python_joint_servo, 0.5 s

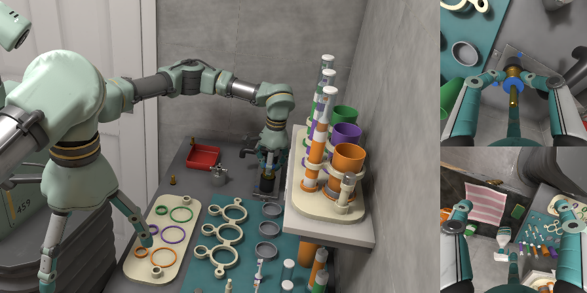R joints 122 38 -77 111 -107 140 119, 361 -162 396, 0 0 -100, 0 100 0, 142, tips 0 -82 147, 71 41 147, -71 41 147. L joints 80 73 -82 77 -126 106 130, 456 574 92, 0 0 -100, -94 34 0, 27, tips 0 20 145, 19 -12 146, -19 -10 146. Torso joints 408. Base. Camera 669 -507 841, -28 80 -53, 93 37 7
right.servo_j([2.123, 0.657, -1.345, 1.936, -1.864, 2.436, 2.077])
right.gripper.move(0.142)
right.move_thumb(0.000, -0.082, 0.147)
right.move_index(0.071, 0.041, 0.147)
right.move_middle(-0.071, 0.041, 0.147)
left.servo_j([1.401, 1.283, -1.432, 1.344, -2.201, 1.854, 2.260])
left.gripper.move(0.027)
left.move_thumb(0.000, 0.020, 0.145)
left.move_index(0.019, -0.012, 0.146)
left.move_middle(-0.019, -0.010, 0.146)
torso.move(0.408)
base.move(0.000, 0.000, 0.000)

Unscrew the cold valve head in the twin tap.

right.servo_j([2.123, 0.656, -1.345, 1.935, -1.864, 2.436, 2.078])
left.servo_j([1.351, 1.280, -1.360, 1.339, -2.235, 1.885, 2.810])
left.gripper.move(0.034)
left.move_thumb(0.000, 0.025, 0.145)
left.move_index(0.022, -0.014, 0.146)
left.move_middle(-0.023, -0.012, 0.146)
